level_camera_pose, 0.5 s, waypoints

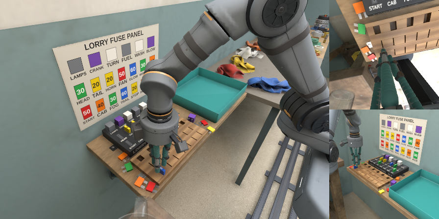R -3 489 352, 0 100 -1, 16 1 99, 21. Base. Camera 542, 2 61 79, 100 -3 0
R499622338500600499516501599021 B500500500

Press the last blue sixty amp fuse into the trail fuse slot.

R499625338500600500517500599006
